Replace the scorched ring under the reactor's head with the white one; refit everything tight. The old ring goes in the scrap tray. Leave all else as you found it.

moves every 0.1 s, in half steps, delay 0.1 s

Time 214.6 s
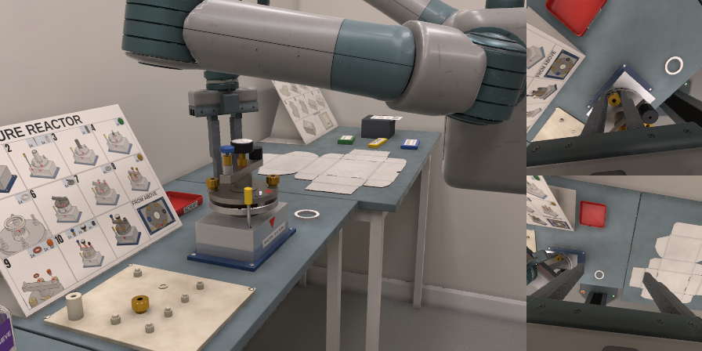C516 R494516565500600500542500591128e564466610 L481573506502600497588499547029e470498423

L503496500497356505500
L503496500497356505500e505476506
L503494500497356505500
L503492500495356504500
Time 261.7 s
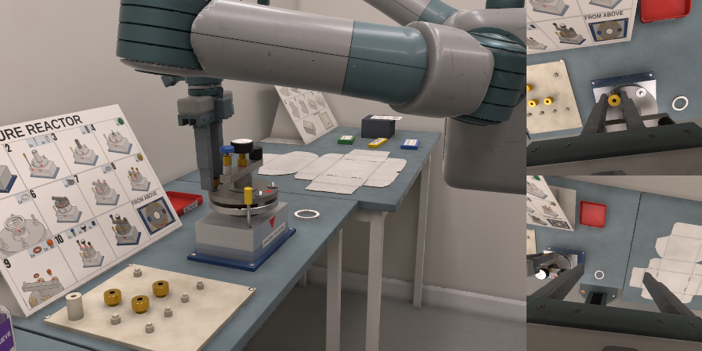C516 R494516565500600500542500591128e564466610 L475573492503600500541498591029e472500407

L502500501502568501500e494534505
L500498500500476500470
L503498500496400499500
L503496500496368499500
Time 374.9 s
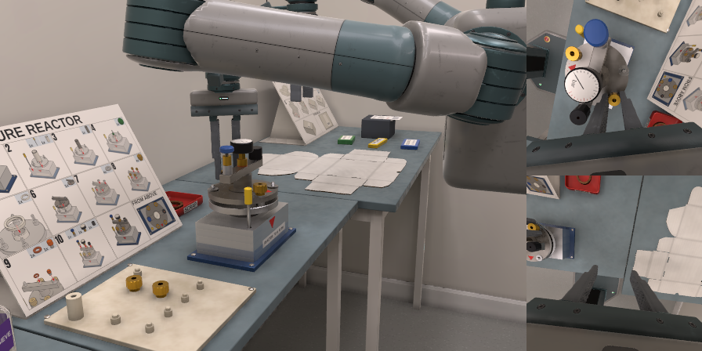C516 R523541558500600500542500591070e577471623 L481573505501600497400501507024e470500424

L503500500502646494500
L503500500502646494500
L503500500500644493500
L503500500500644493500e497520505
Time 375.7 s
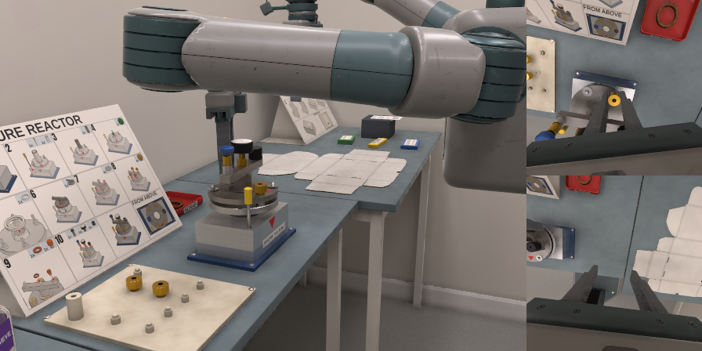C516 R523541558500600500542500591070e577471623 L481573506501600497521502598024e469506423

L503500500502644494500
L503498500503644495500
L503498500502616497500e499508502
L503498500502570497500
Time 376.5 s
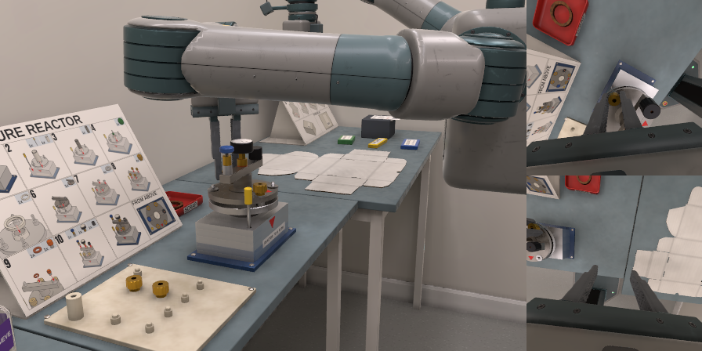C516 R523541558500600500542500591070e578471623 L481573506501600497598499520024e468509424

L501498498501500498510
L501498498501500498505
hold
hold
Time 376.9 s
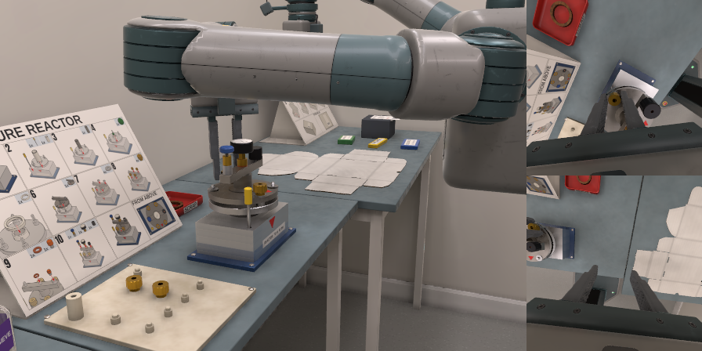C516 R523541558500600500542500591070e578471623 L481573506502600497598499520029e469509424

L503500500500490500500
L503498500499450502500
L503498500498406503500
L503498500498374503500
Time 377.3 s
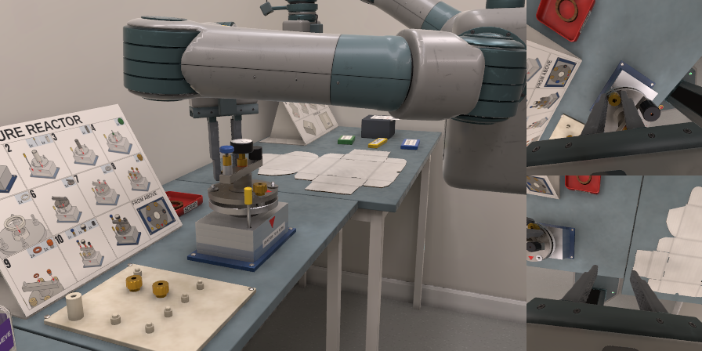C516 R523541558500600500542500591070e578471623 L481573506502600497594499535029e468509424

L503498500498362503500e502486501
L501498498498360503500
L501498498497360505500
L501498498497360505500
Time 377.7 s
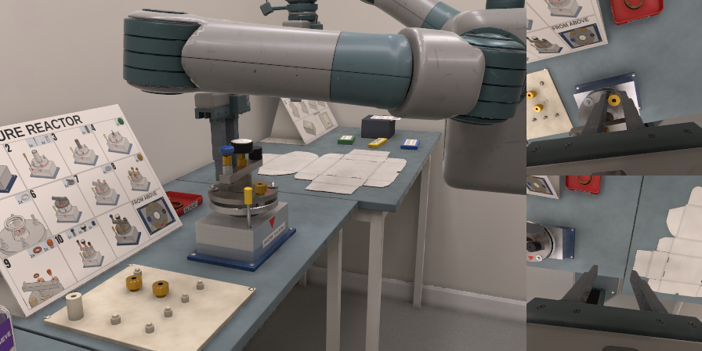C516 R523541558500600500542500591070e578471623 L481573506502600497540502592029e469507424

L503498500498358506500
L503498500499358504500e503482500
L503498500499358504500
L501498498498360503500
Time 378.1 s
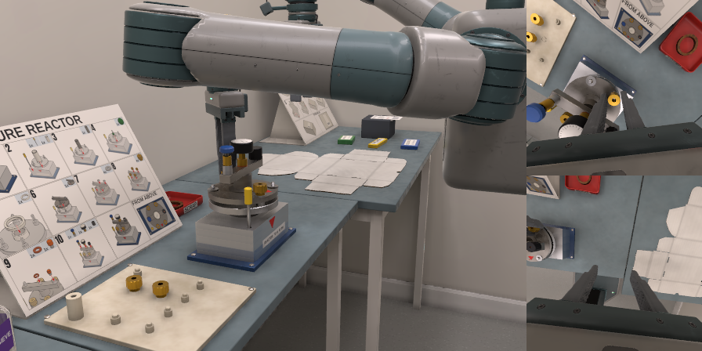C516 R523541558500600500542500591070e578471623 L481573506502600497459503591029e469505424

L501498498498360503500
L501498498498360503500
L503498500497358505500e502482504
L503498500497358505500
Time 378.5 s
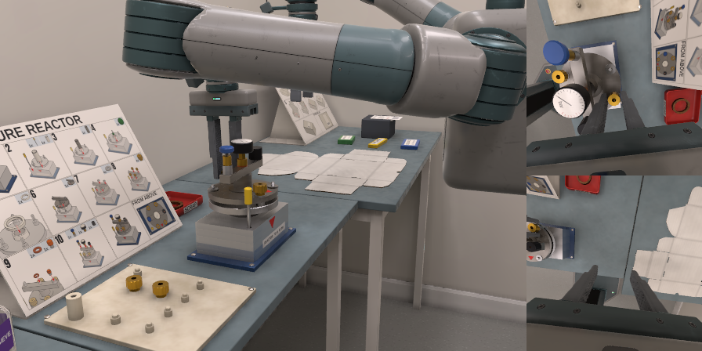C516 R523541558500600500542500591070e578471623 L481573506502600497405503531029e469502423

L503498500497360505500
L503498500498360506500
L501498498498360506500e503482502
L501498498498358503500
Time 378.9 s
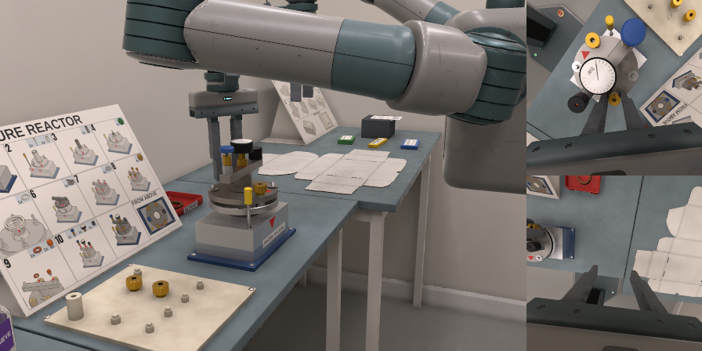C516 R523541558500600500542500591070e577471623 L481573506502600497409501460029e470499424

L501498498498358503500e505478503
L503498500498360503500
L503498500497360505500
L503498500497368505471
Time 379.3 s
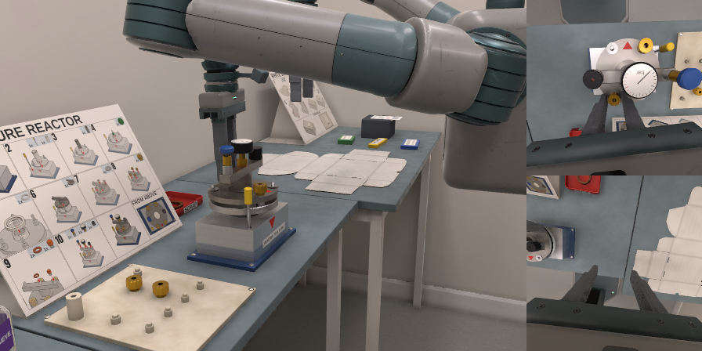C516 R523541558500600500542500591070e578471623 L481573506502600497478498402029e471495424

L501498498498406503500
L501498498499450502500
L501498498499482502500
L501498498499502502500
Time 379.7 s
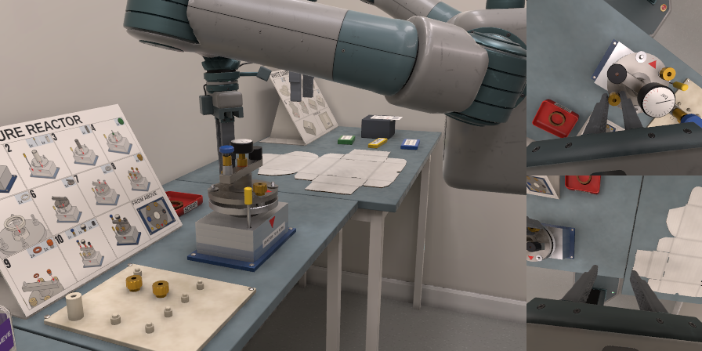C516 R523541558500600500542500591070e578471623 L481573506502600498529497404025e471493424

L501498498500546500500e499500504
L501498498501592498500
L501498498502624497500
L501498498502636497500
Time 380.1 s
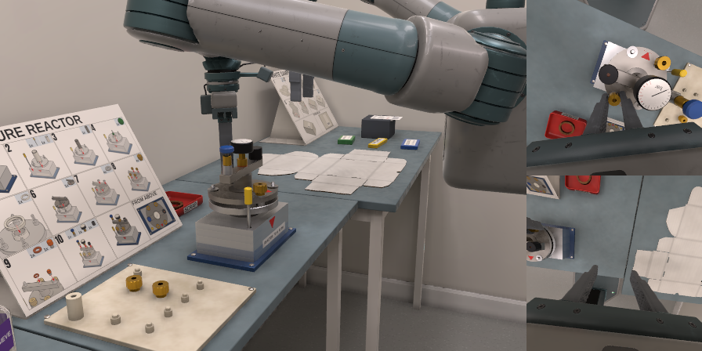C516 R523541558500600500542500591070e578471623 L481573506502600497499497400025e471493424

L501498498502640497500
L501498498502640497500e496520502
L503498500502640494500
L503498500502640494500
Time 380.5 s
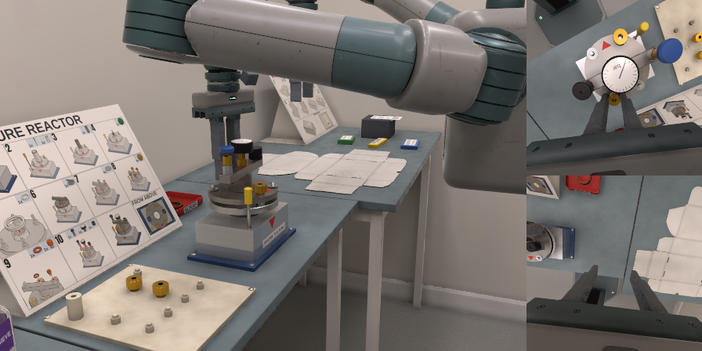C516 R523541558500600500542500591070e578471623 L481573506501600497426499433025e470497424

L503498500502642494500
L503500500503642495500e496524499
L503500500505642493500
L503500500503640492500
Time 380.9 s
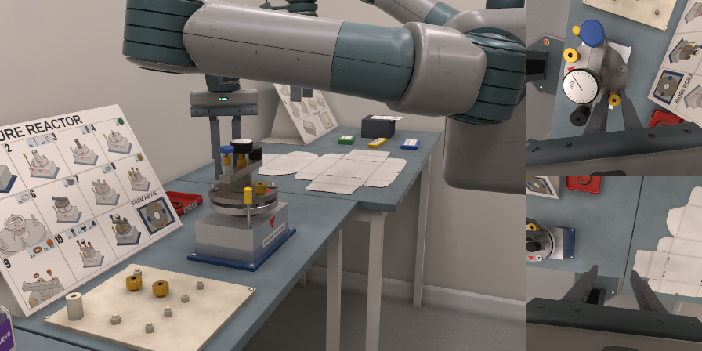C516 R523541558500600500542500591070e578471623 L481573505500600497401501510025e470500424

L503500500503640492500e497520500
L503500500500640493500
L503500500500642493500
L503500500499642494500
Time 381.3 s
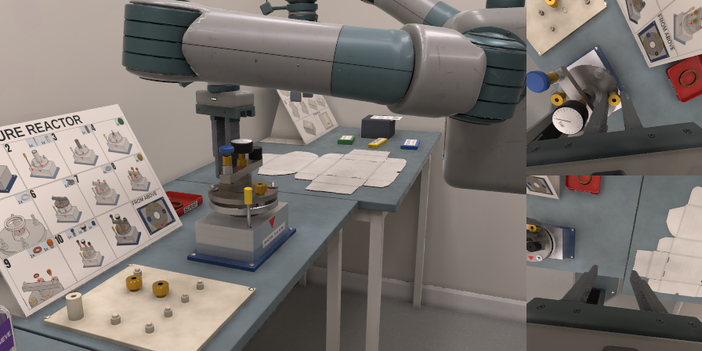C516 R523541558500600500542500591070e577471623 L481573506501600498440502580025e469503423

L503500500499640494500e497518508
L503500500501640496500
L503500500501640496500
L503498500501642496500e498516506
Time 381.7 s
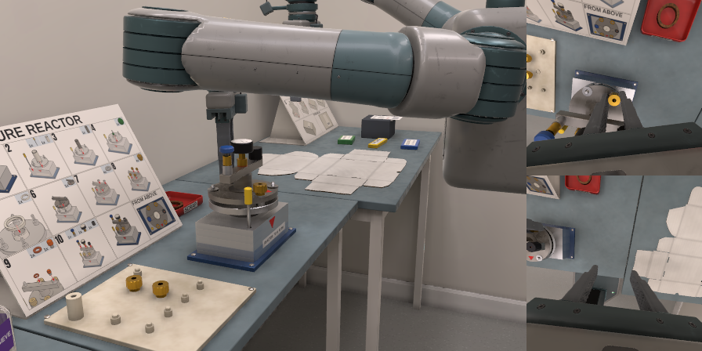C516 R523541558500600500542500591070e577471623 L481573506501600498519502598025e469506423

L503498500501642496500
L503498500502642494500e499510502
L503498500503636495500
L503498500502600497500
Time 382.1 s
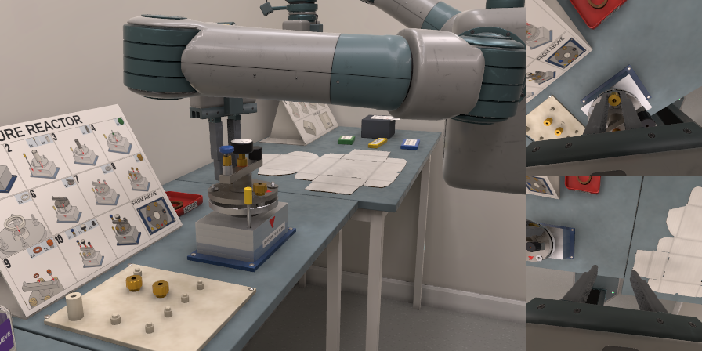C516 R523541558500600500542500591070e578471623 L481573506502600497585500552025e469508424

L501498498501556498500
hold
hold
hold
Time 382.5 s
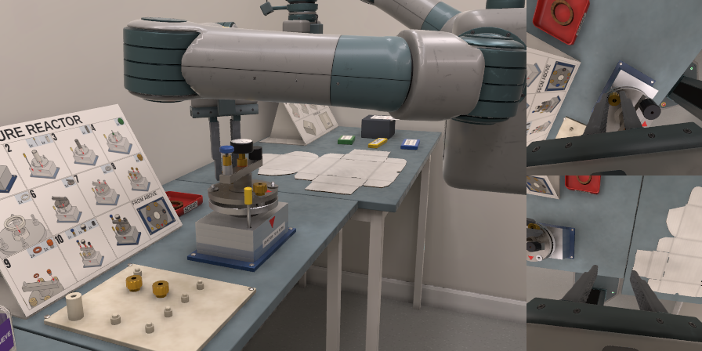C516 R523541558500600500542500591070e578471623 L481573506502600497598499522024e468509424

hold
L501498498500504500510
L503498500500504500505
hold
hold
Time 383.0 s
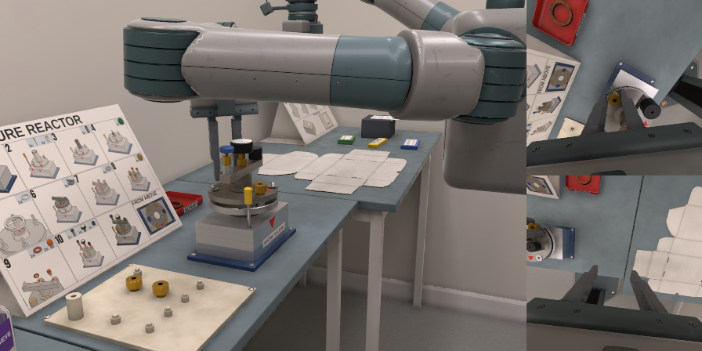C516 R523541558500600500542500591070e578471623 L481573506502600497598499521029e468509424

L501486498500498500500
L501458498500492500500
L483436493502468501500
L448430483500424503500
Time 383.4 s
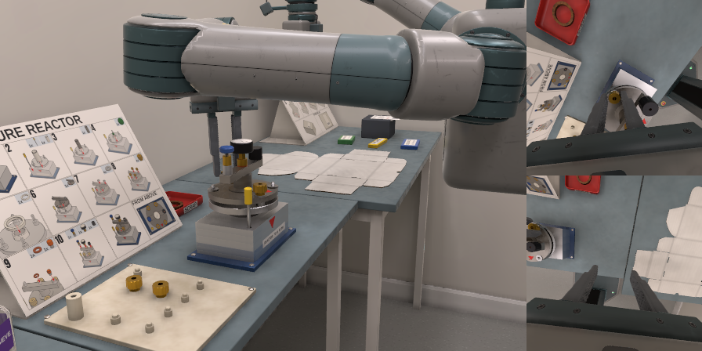C516 R523541558500600500542500591070e578471623 L481570506502600497597499523029e469508424

L423444452499384504500e510462448
L424466411499360504500e516472408
L439484373499352504500
L452494350499352504500
